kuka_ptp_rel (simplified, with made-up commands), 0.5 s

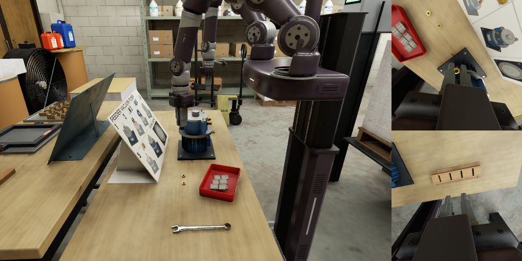R joints 46 37 11 126 2 6 -48, 272 -405 230, 0 0 -100, 1 -100 0, 20. L joints -26 46 19 99 -1 17 68, 408 22 190, 0 1 -100, 66 -75 0, 12. Torso joints 890. Base. Camera 373 894 534, -2 -92 -40, -100 3 -1

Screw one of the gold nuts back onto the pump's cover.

R: PTP_REL {A1 -0.07, A2 0.00, A3 -0.02, A4 0.03, A5 -0.14, A6 -0.02, A7 0.21}
L: PTP_REL {A1 -10.39, A2 2.95, A3 -5.23, A4 -9.37, A5 0.94, A6 11.45, A7 34.78}
L: GRIP(0.0)
